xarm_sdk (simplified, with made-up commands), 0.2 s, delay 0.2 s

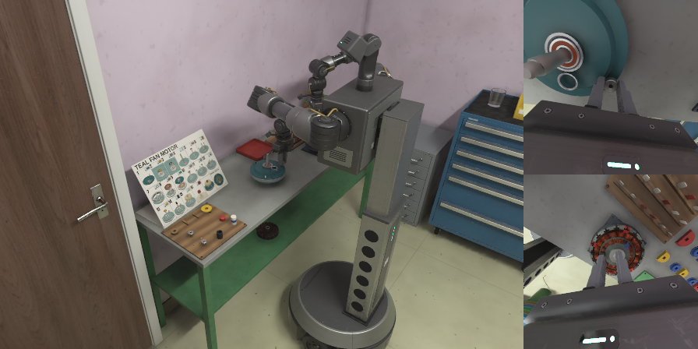R 449 -367 185, 0 1 -100, 73 -68 -1, 19. L 448 -61 70, 0 0 -100, -13 -99 0, 23. Base. Camera -487 1381 1121, 50 -67 -55, -80 -59 0
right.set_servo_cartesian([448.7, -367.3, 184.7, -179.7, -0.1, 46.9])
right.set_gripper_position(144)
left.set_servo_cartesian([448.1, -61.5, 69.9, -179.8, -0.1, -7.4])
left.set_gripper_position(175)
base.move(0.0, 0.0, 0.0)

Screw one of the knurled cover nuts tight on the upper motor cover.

right.set_servo_cartesian([448.2, -367.1, 184.6, -179.7, -0.1, 46.9])
left.set_servo_cartesian([448.4, -60.4, 70.7, -179.7, 0.4, -58.7])
left.set_gripper_position(114)
